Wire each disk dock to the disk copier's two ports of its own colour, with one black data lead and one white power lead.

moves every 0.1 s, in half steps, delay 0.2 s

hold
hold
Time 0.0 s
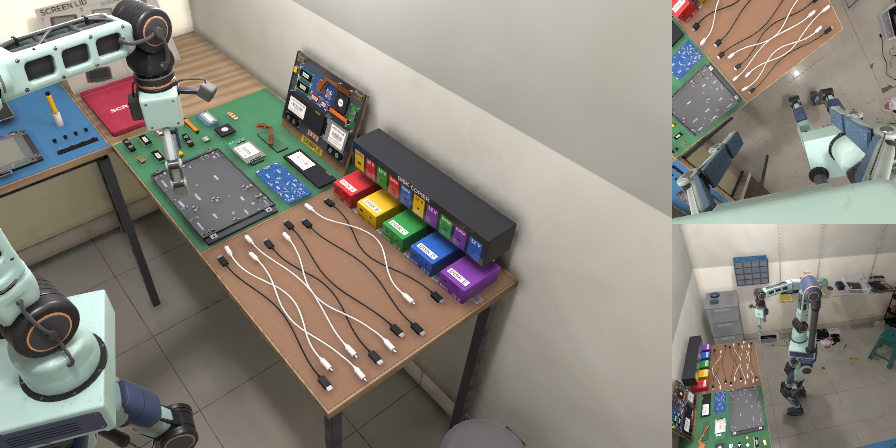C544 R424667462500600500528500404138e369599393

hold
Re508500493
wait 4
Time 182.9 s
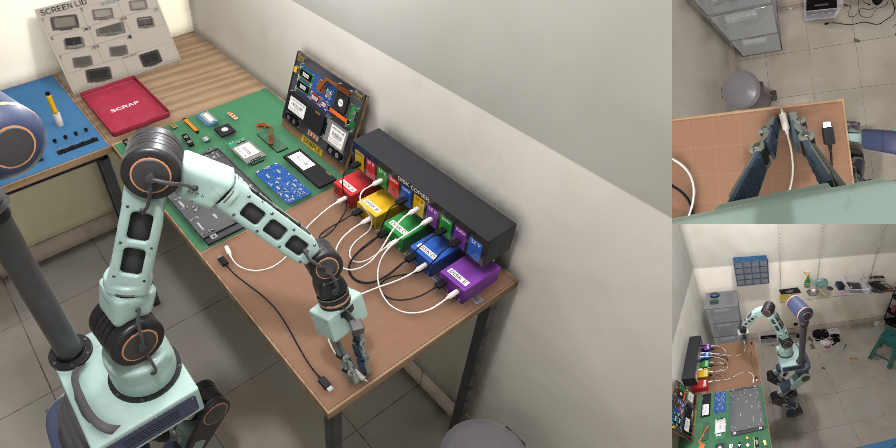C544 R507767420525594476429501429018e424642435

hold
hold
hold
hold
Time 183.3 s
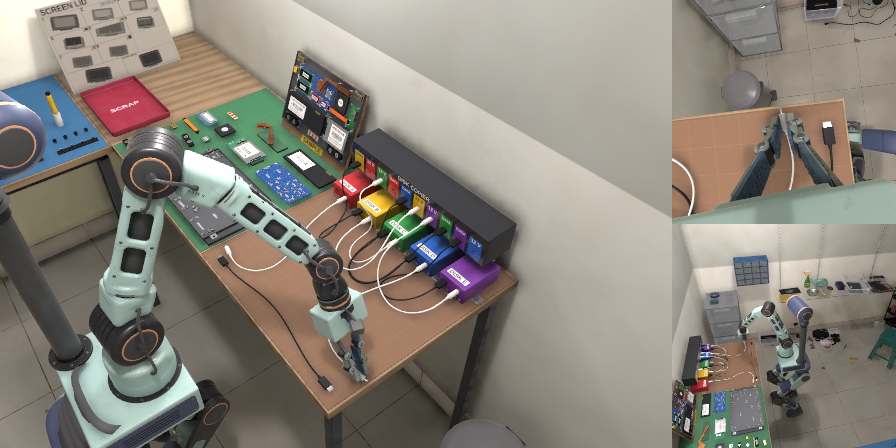C544 R507767420525594477429501429010e424642435

R502484501500498500500
R505468504500494500500
R514448513500482500500
R525438523500470500500
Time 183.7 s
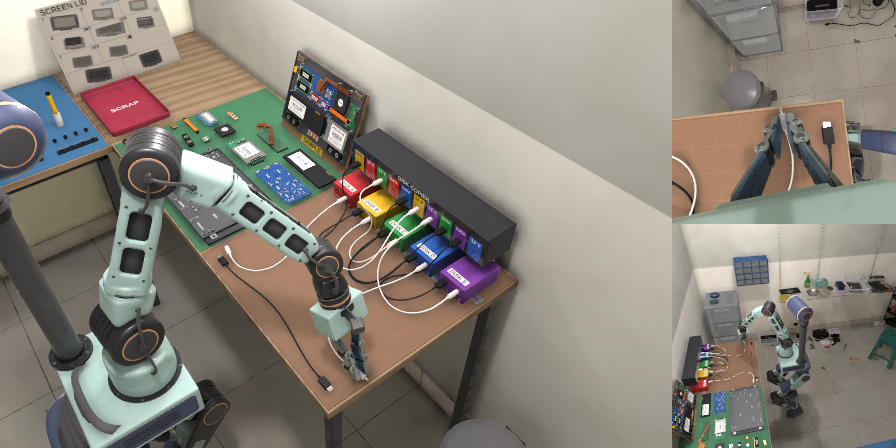C544 R507764421525594477431501428010e422641434

R530436530500464500500
R537438535500462500500
R543450540500462500500
R549464547500462500500
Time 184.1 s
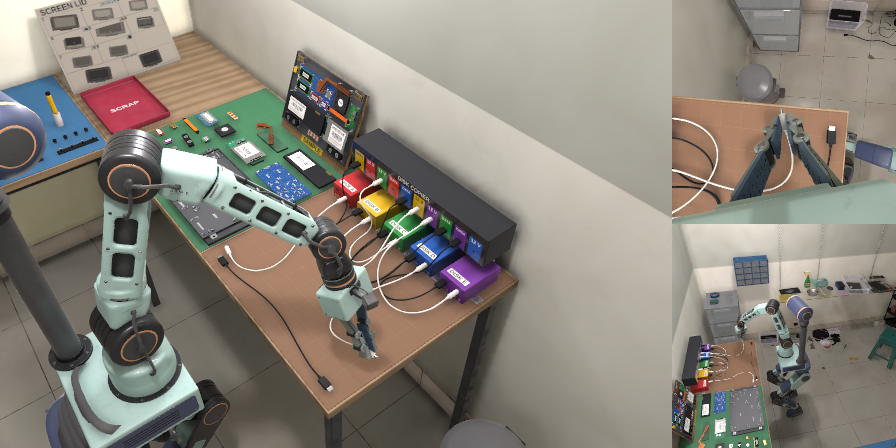C544 R514750427530594484451501413010e418639428

R555476552500462500500
R558482556501462498500
R559484559501462498500
R557484558501462498500
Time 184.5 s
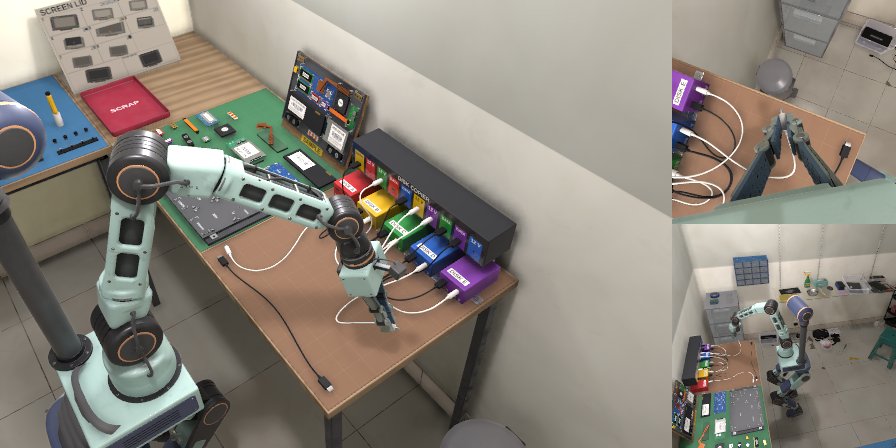C544 R525744438533594493479500402010e423641430

R557484558501462498500
R559484559500462500500
R559482559501462498500
R559484559503462499500
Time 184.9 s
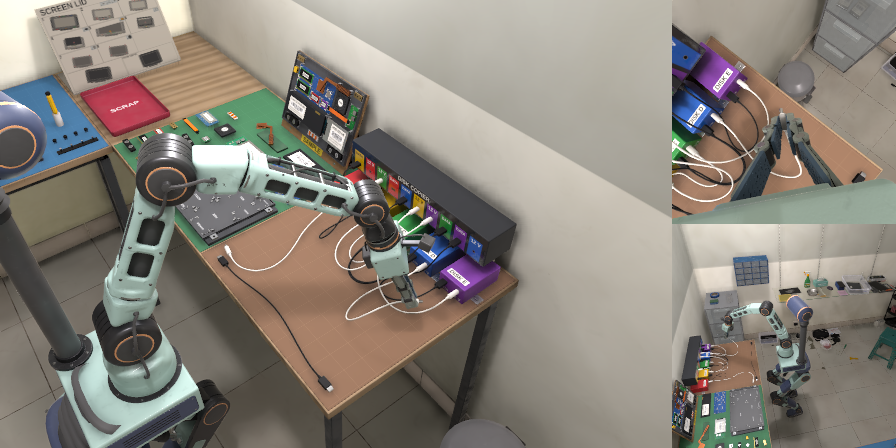C544 R538740451534594503507500400010e433645433

R557482558503462499500
R559484559501462498500
R559488559501462498500
R560498557501464498500
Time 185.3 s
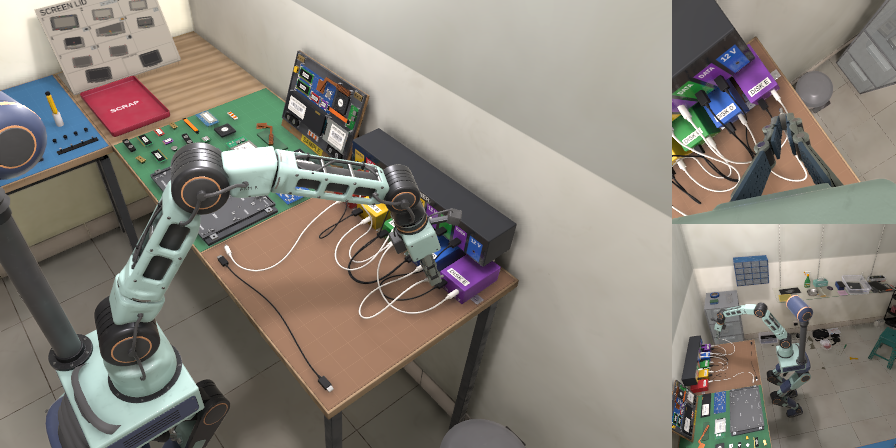C544 R551736464532594513535501406010e445652435

R559514552501468498500
R558526547501474498500
R547524537501482498500
R532514526501490498500
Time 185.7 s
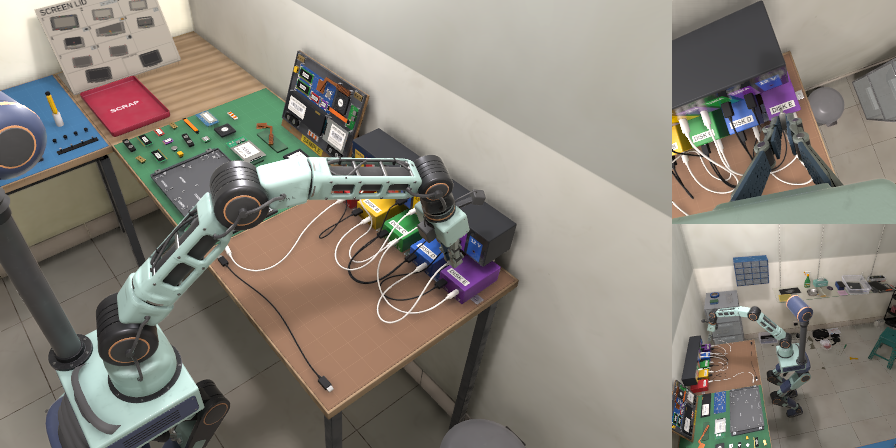C544 R562737474528594519555500417010e456661437

R516504512
hold
hold
hold
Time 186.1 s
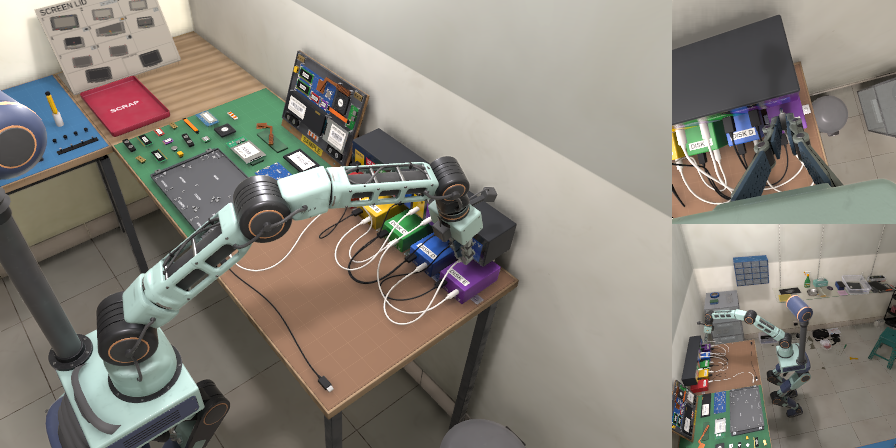C544 R568741478527594521561500420010e464671439

hold
R501500503
R505498504
R510500507
R512500508
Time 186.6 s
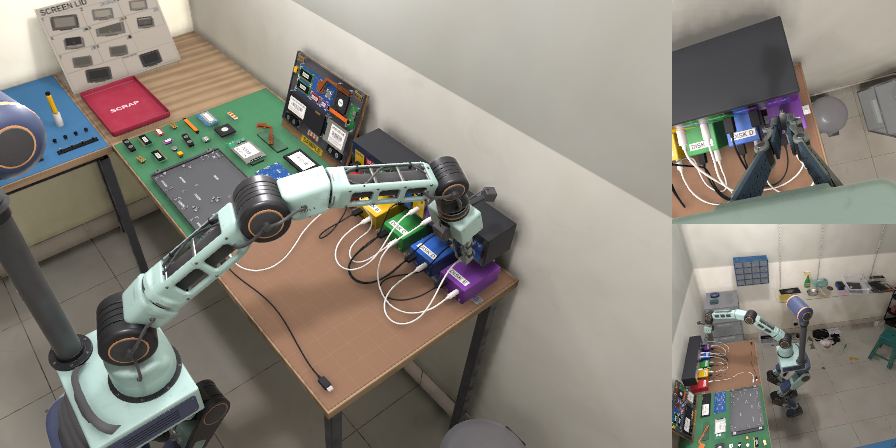C544 R568740479528594521560500420010e464671439

R515500511
R516500512
R523500517
R525498518
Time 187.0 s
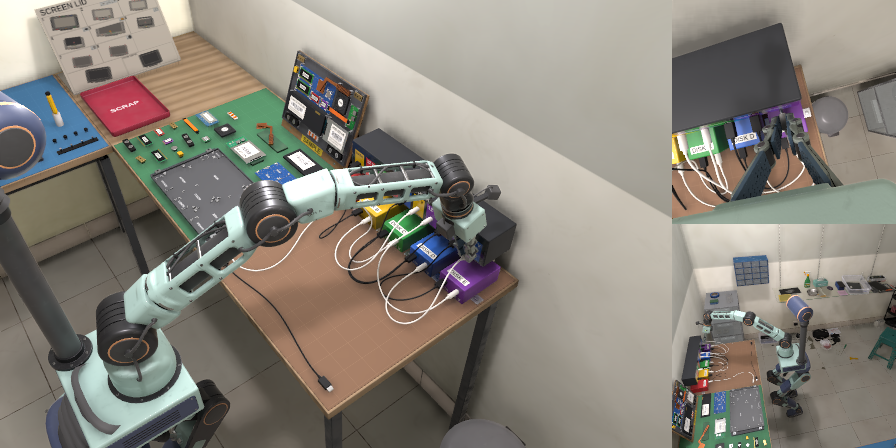C544 R570740480526594521560500420010e467674440

R523498517
hold
hold
hold
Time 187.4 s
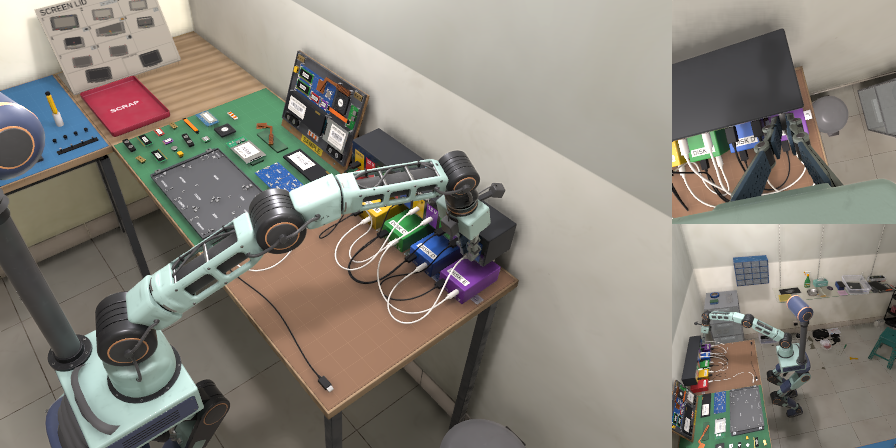C544 R571740481525595520561501420010e470681441

R507498503
R499498497
R497498496
hold
hold
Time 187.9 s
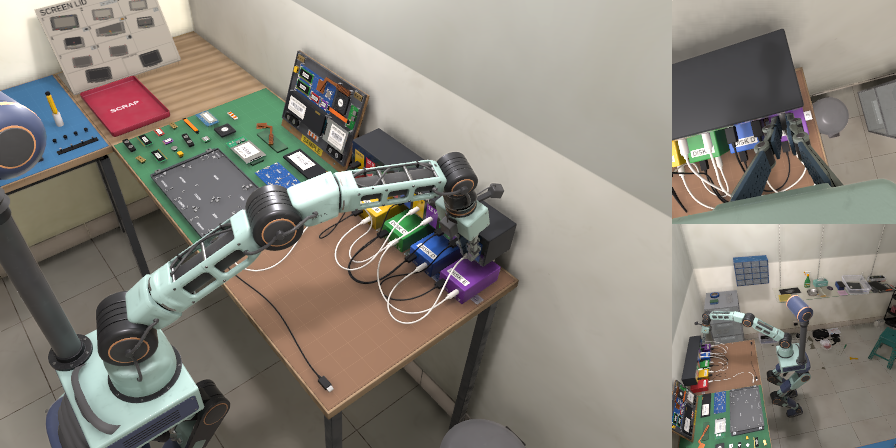C544 R571741481527594521561500420010e468676440

R500496500500500500512
hold
hold
R500500500
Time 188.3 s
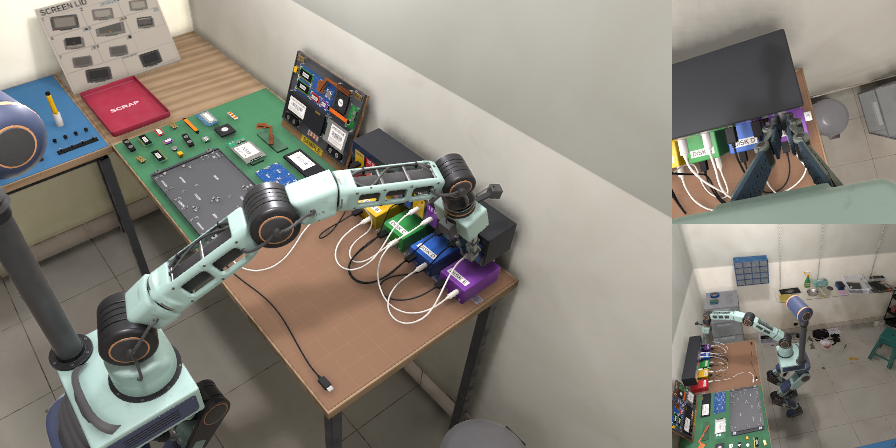C544 R571741481528594521561500420010e468676440

hold
hold
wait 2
R495486496
R487470494500496500500
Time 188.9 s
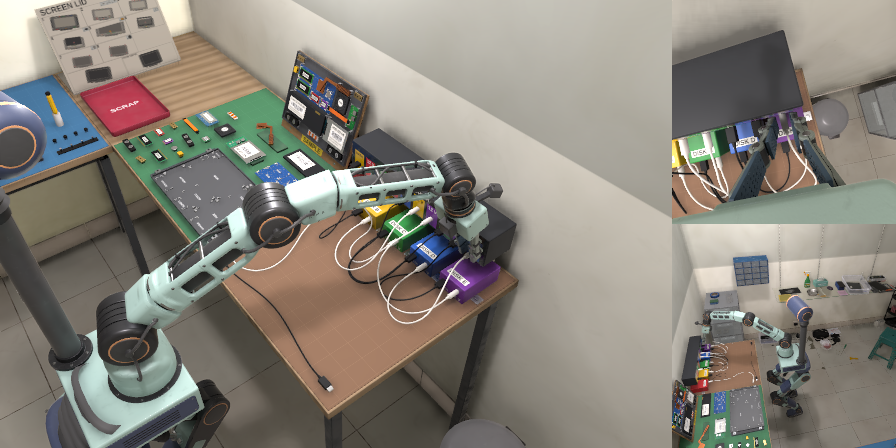C544 R571740481528594521560500420022e468676440

R462462496500488500500
R437468502499478502500
R415484511500474500500
R401504518500474500500
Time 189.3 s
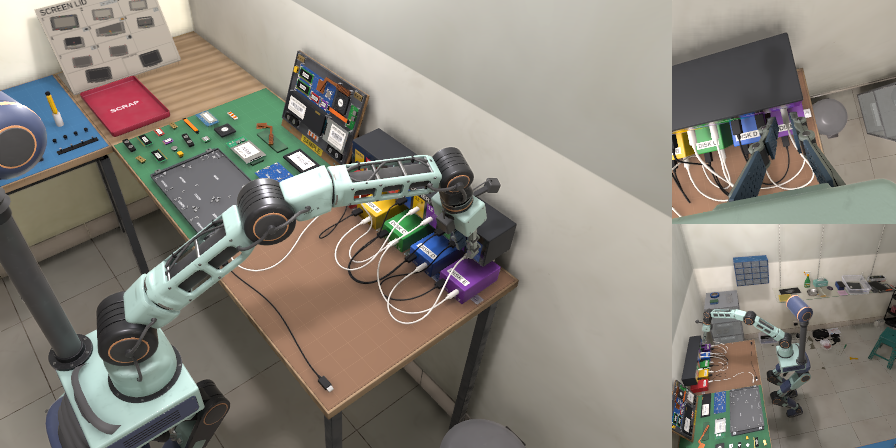C544 R566734480526594523565500424022e462667438

R392514522499474502500
R392516522499472502500
R395516521499472502500
R396516520499474502500
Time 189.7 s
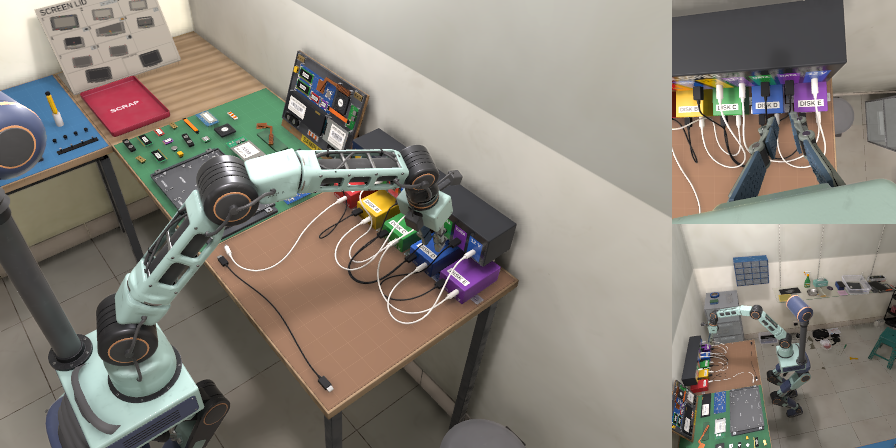C544 R547734484523594527577500437022e450656435

R395516521499474502500
R393514520499472502500
R395514521501472503500
R398516520501474503500
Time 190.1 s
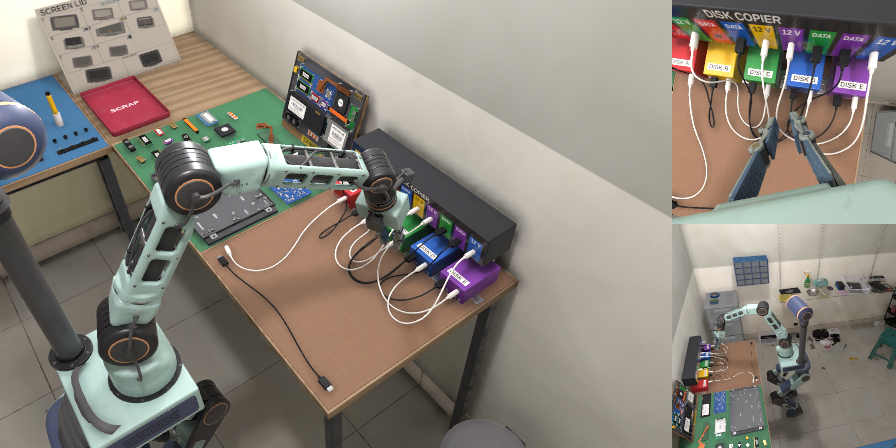C544 R521738489516594531590499456022e433645430

R395516521499474502500
R396514520499474502500
R396514520499472502500
R396514520499472502500
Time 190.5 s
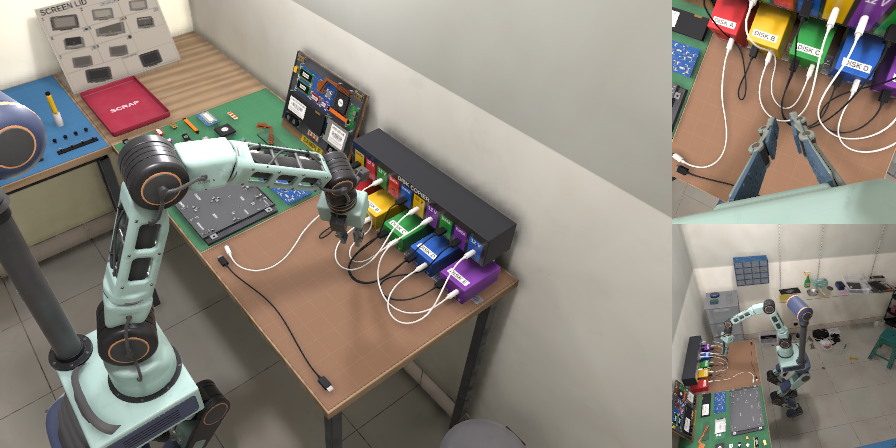C544 R501741493510594534596499472022e425641428

R395516521499474502500
R397514522499474502500
R395514521499472502500
R395516521499472502500
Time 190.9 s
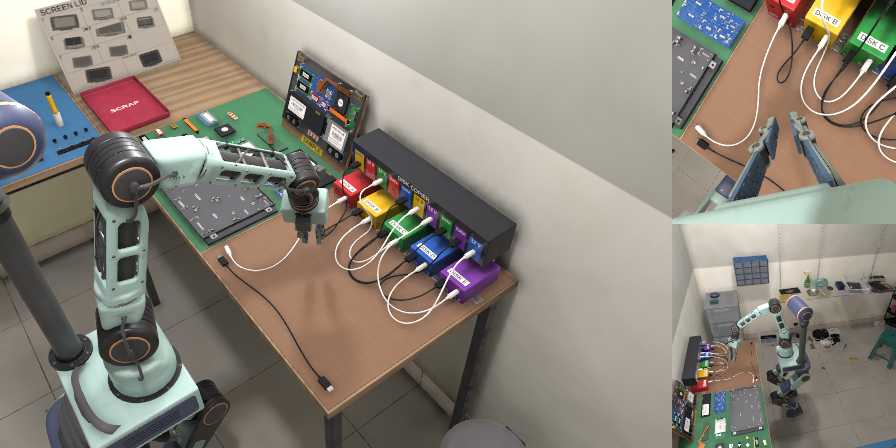C544 R475745498503594535600499494022e412638425

R398516520499474502500
R396514520501474503500
R396514520502474501500
R396516520500472500500
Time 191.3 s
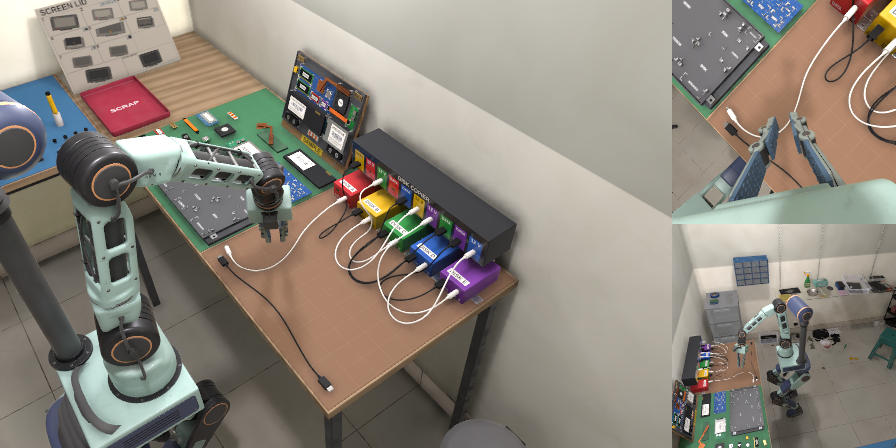C544 R453748503495594534599500515022e404637424

R403524518499474502500
R415532517499476502500
R439534511501480503500
R466530506502488501500
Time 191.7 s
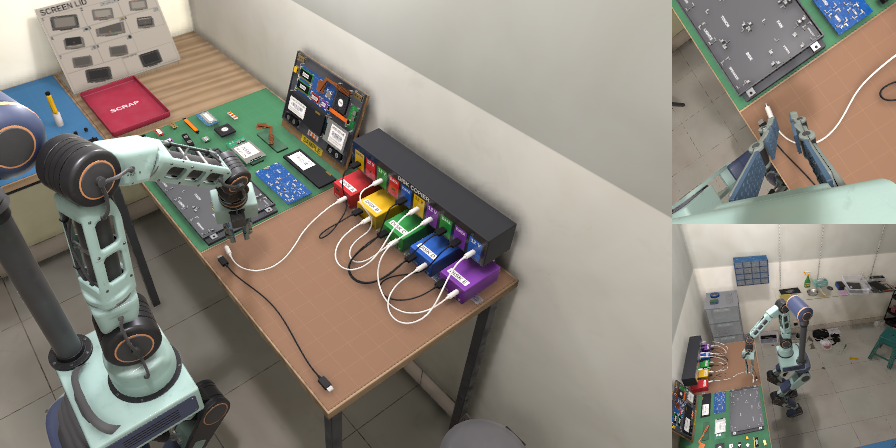C544 R431753507489594532594499534022e401636424

R488516503500494500500
hold
hold
hold
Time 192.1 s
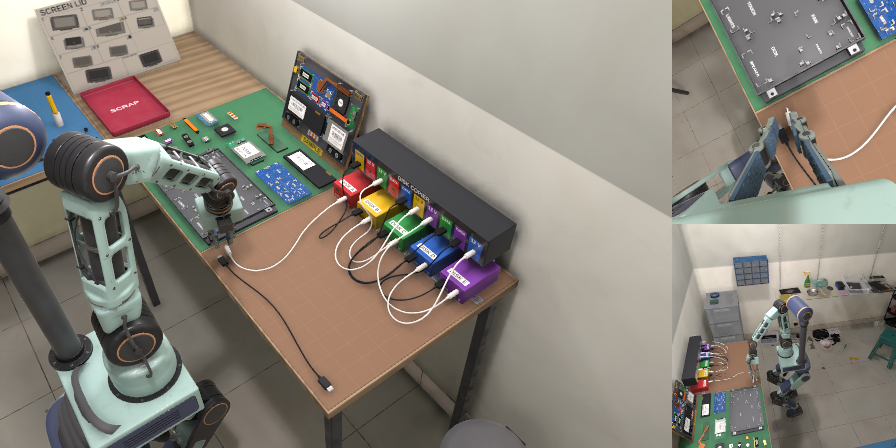C544 R424758508486594531591499542022e403637426

R500500500
R500502500
R504510502
R508518506
R510528507
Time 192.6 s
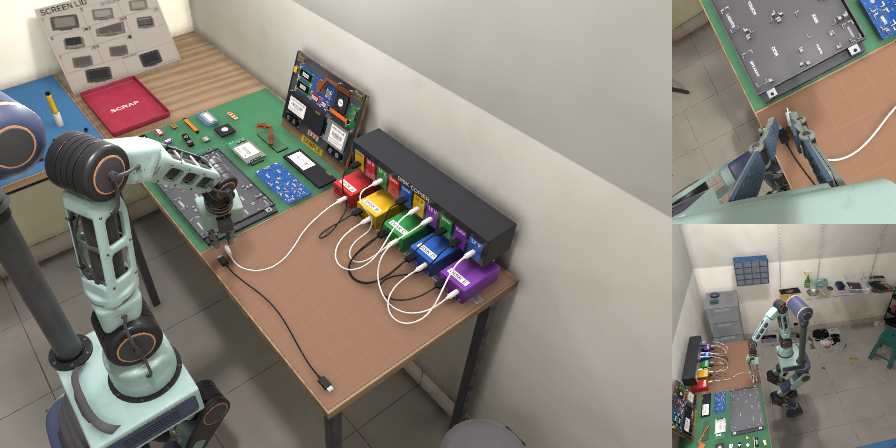C544 R424758508486594531591500542022e403637426

R508534506502498501500
R505534503
R502526501500500500500
hold
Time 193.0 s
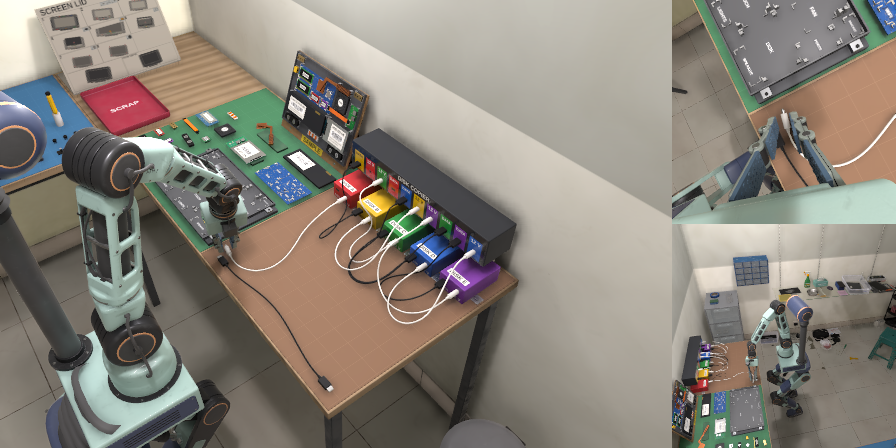C544 R426765510485594532591500542022e411638431

R500504500
hold
R500502500500500500490
R500502500500500500490
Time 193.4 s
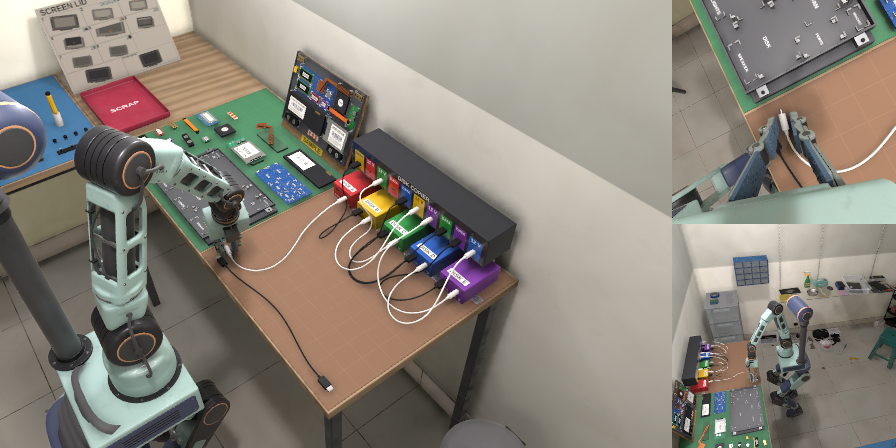C544 R426767510485594532591500542022e411638431

R500502500500500500479
hold
hold
hold
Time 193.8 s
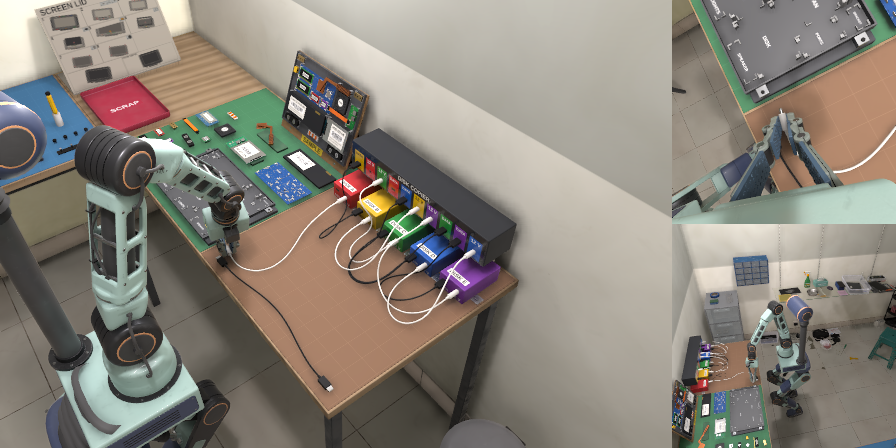C544 R426767510486594532591500542012e412638431

hold
hold
hold
hold
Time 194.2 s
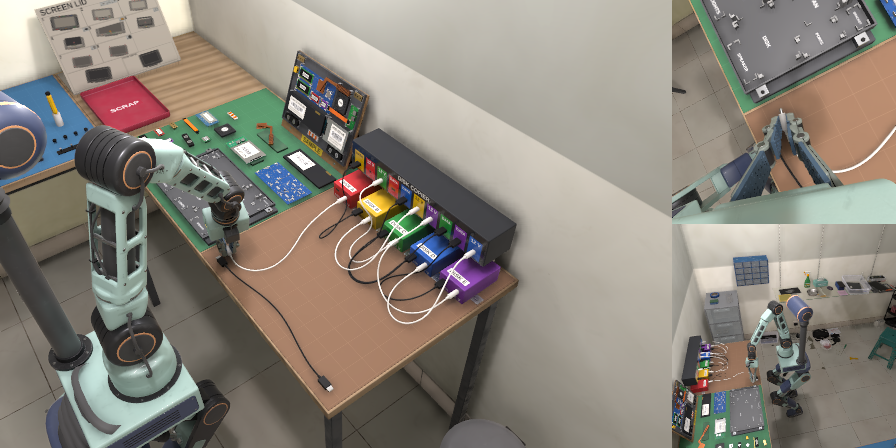C544 R426767510486594532591500542010e412638431

R499502502
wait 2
R503486504500502500500
R506468505500504500500
R518446509500516500500
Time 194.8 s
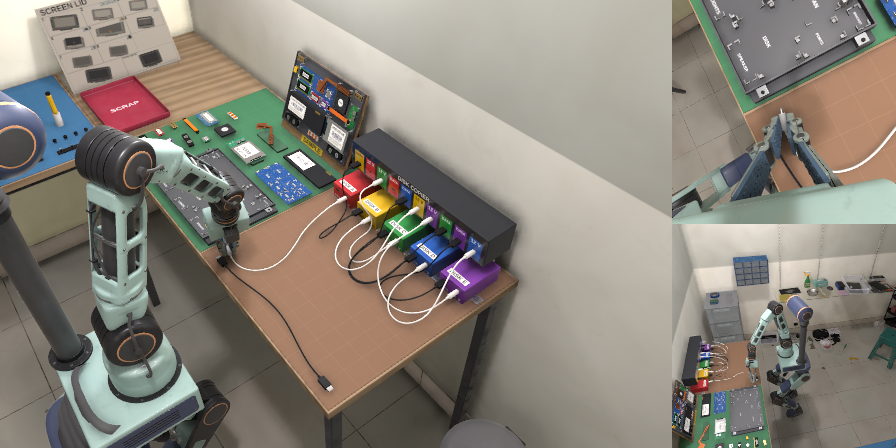C544 R426767510485594531591500542010e412638432

R532432517500528500500
R544430523500534500500
R553438527500536500500
R564454532500536500500
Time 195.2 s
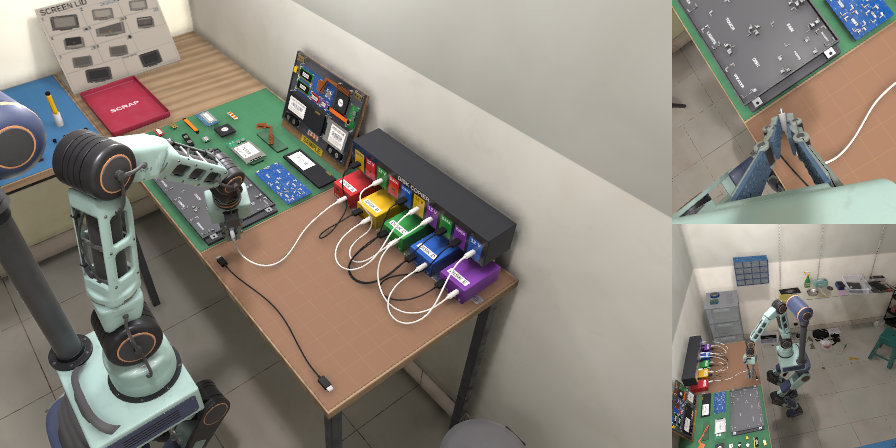C544 R433752513492594534597500525010e404637426

R575468538500538500500
R582478541500538500500
R584482542500538500500
R585484540501536498500
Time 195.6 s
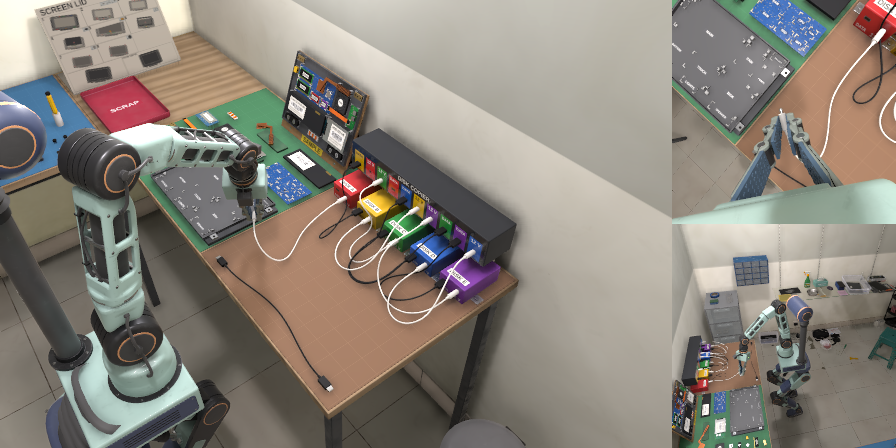C544 R448744521501594534600501497010e409638430

R585484540503536499500
R584484542503538499500
R586484543501538498500
R584484542501536498500
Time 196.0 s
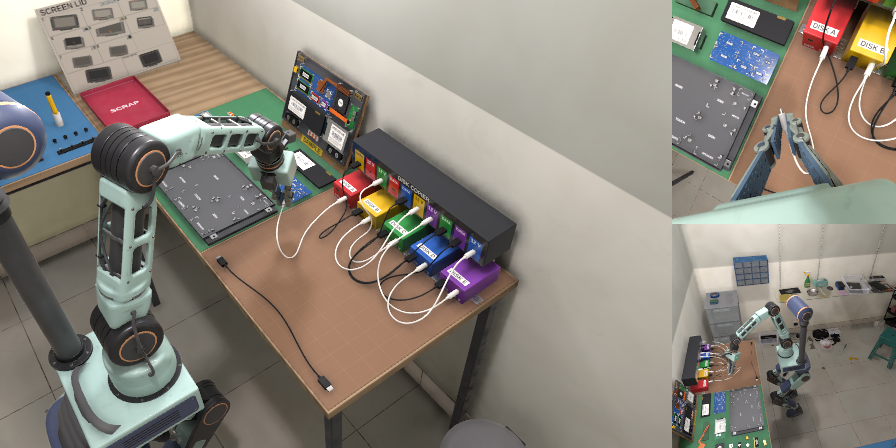C544 R465741529508594533596501473010e416640435

R585482540501538498500
R585484540501538498500
R584486542501536498500
R584490542501536498500
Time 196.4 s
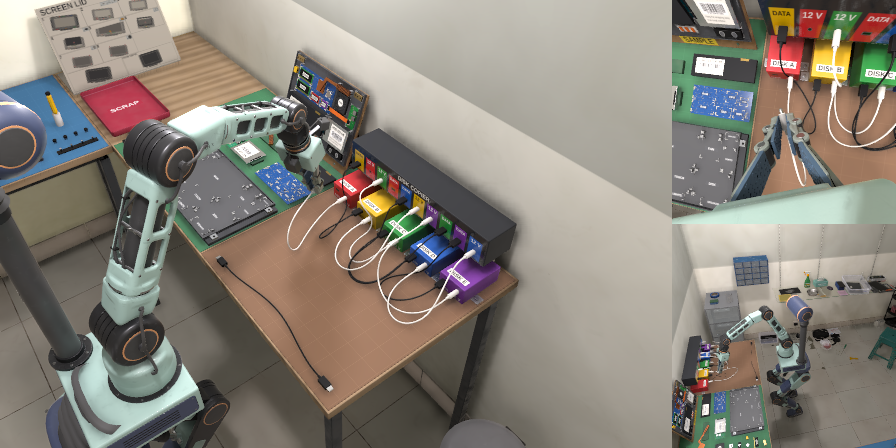C544 R486737539519594529583501444010e426647448

R583498544501534498500
R573514543503528499500
R560526541503522499500
R546522533501516498500
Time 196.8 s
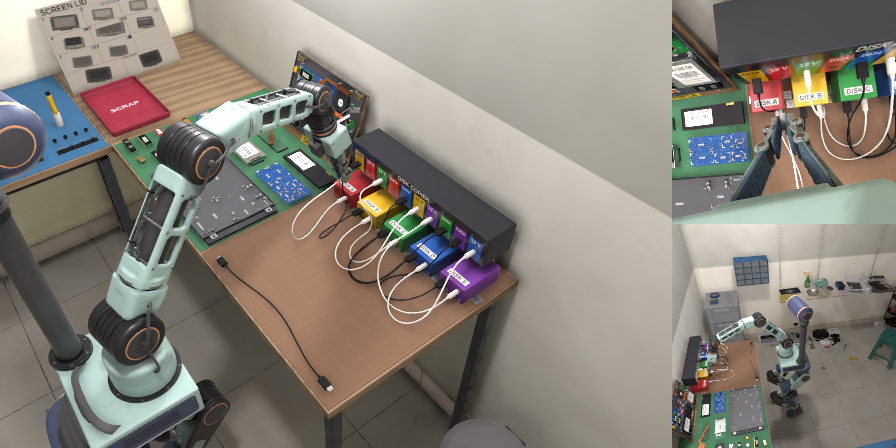C544 R503737548525594523567501425010e435658461

R529514523501508498500
R515504511
hold
hold
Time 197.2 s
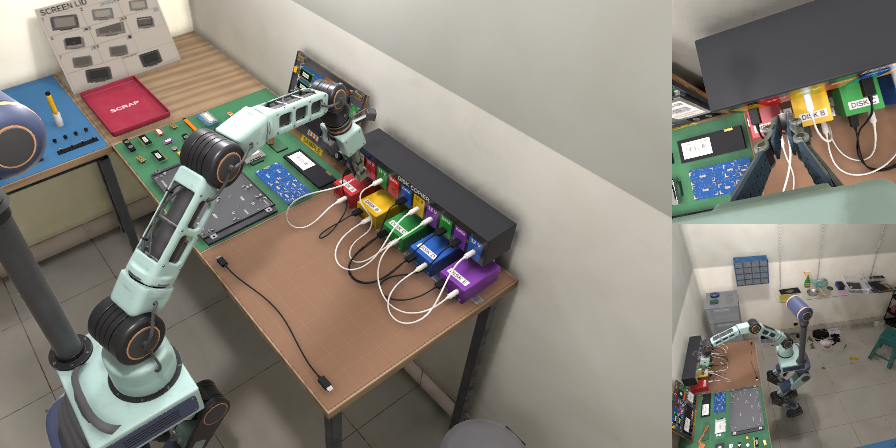C544 R510740553527594522560501420010e439665468

hold
hold
R502500501
R505500504
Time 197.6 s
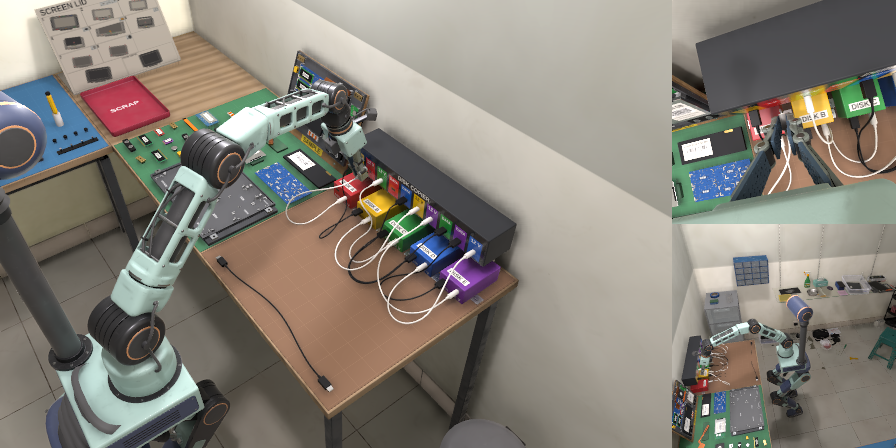C544 R510740553527594522561501420010e439665468

R508500506
R512500508
R513498510
R516500512
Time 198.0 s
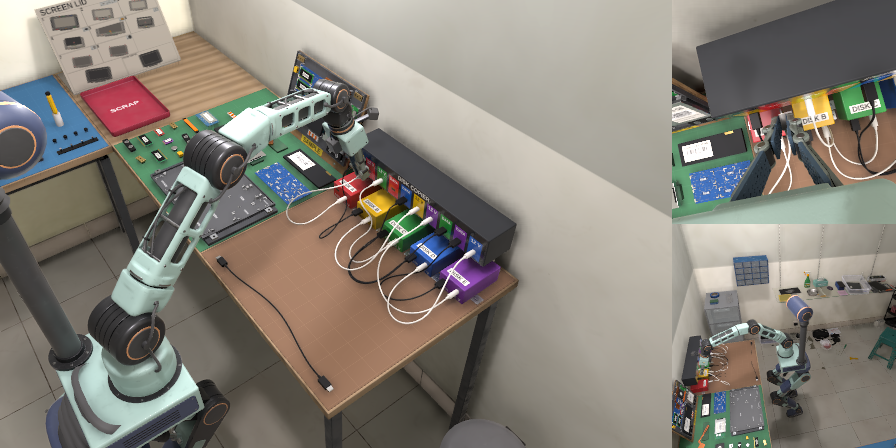C544 R512740554527594522561501420010e440667469

R519500516
R522500515
R516500512
hold
